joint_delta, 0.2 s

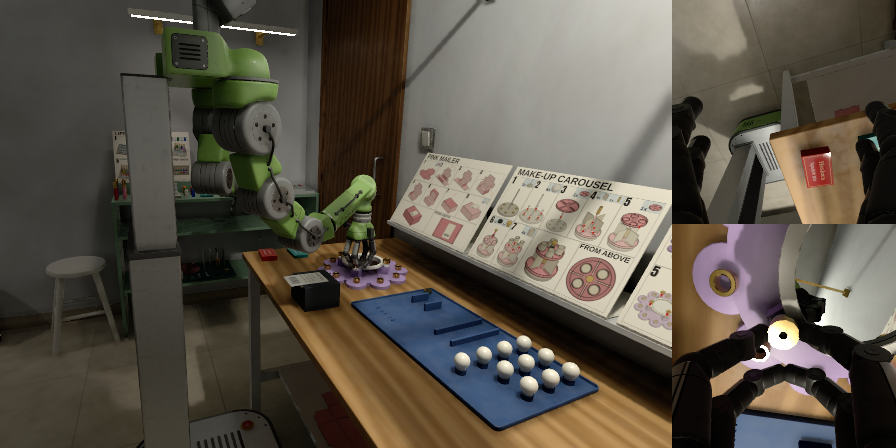R joints -28 19 16 77 120 147 134, 503 32 65, 0 0 -100, 97 25 0, 19, tips 18 -18 146, 18 17 146, -18 5 141, -18 -5 141. L joints 63 -18 83 49 117 151 -144, 269 564 151, 0 0 -100, 95 -31 0, 126, tips 18 74 147, 18 -74 147, -18 -74 147, -18 74 147. Torso joints 701. Base. Camera -130 -1120 539, 41 88 -25, 91 -42 4

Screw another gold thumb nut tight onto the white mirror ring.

R496502474536473532747485t500521491i500469485m500485492r500515492 L500499500501500500500500 B500500500
